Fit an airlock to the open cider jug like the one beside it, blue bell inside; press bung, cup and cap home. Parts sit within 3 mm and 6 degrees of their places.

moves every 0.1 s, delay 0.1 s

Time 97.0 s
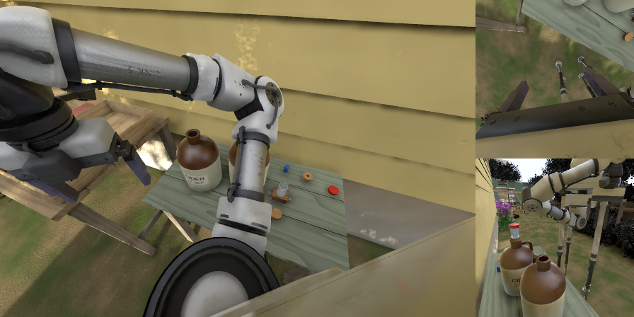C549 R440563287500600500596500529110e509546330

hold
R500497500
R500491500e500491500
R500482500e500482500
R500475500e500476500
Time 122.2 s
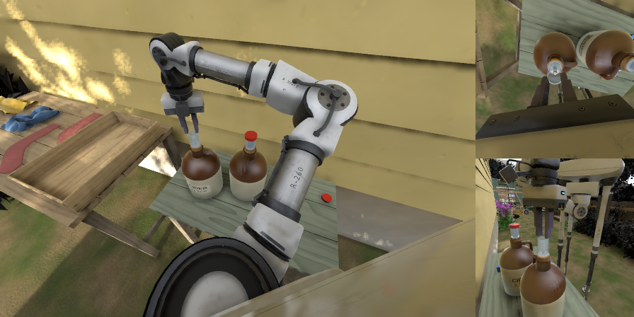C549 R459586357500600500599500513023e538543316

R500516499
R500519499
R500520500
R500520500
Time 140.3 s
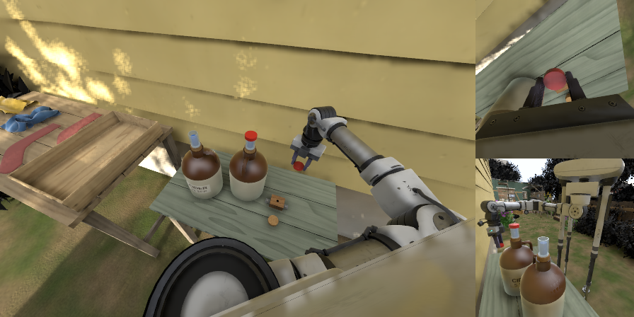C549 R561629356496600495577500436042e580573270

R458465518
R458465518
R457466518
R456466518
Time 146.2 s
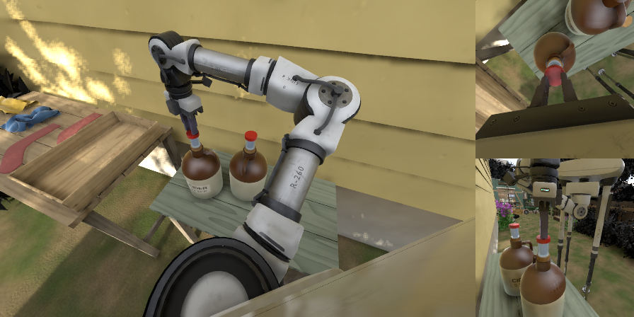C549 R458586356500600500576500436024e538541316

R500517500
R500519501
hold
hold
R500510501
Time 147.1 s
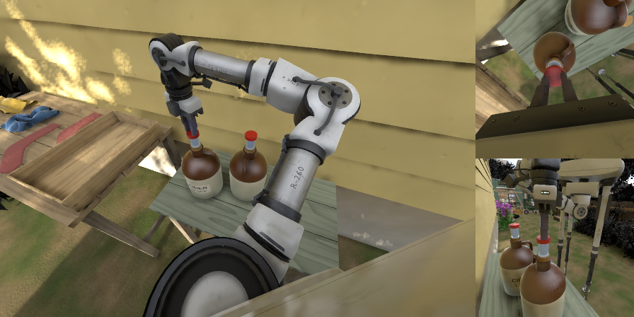C549 R459585356500600500576500436024e538541315

R513486462500500500540
R514496458500500500540e524499481
R512500462500500500540e521513491
R508503473499500500540e515515497
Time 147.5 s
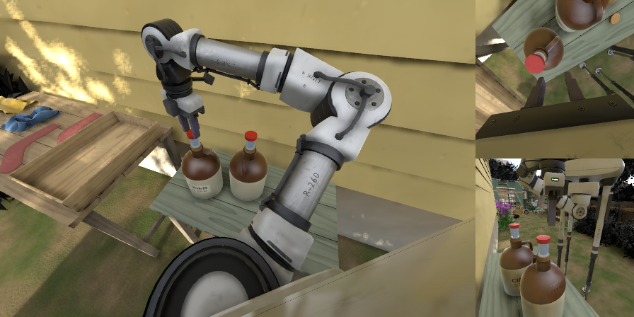C549 R463579343500600501577500436045e545537309

R505503484499500500540e509509498
R502502492500500500536
R500501497500500500500
hold
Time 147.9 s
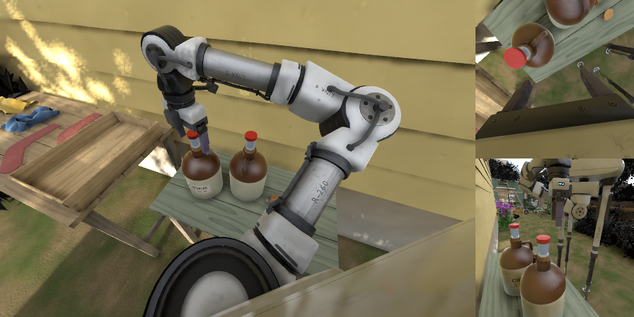C549 R465580335500600500577500436103e549541307

hold
hold
hold
hold
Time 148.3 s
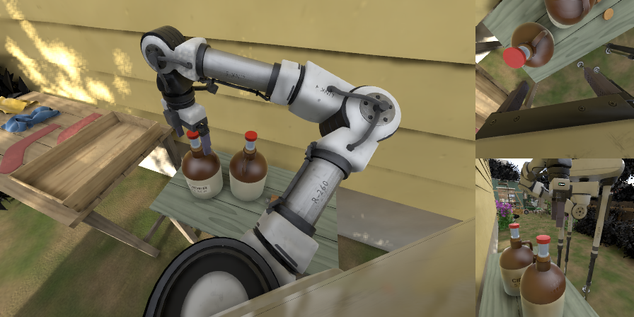C549 R465580335500600500577500436110e549541307

hold
hold
hold
hold
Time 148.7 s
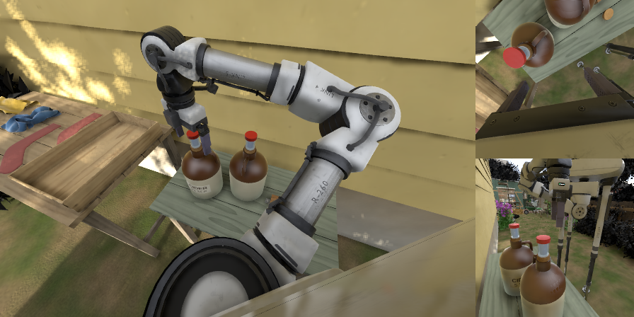C549 R465580335500600500577500436110e549541307

hold
hold
hold
hold
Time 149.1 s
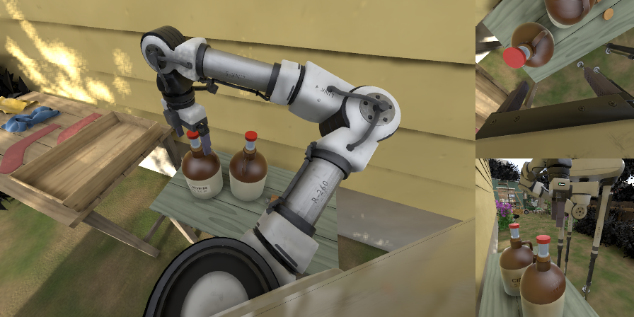C549 R465580335500600500576500436110e549541307

done
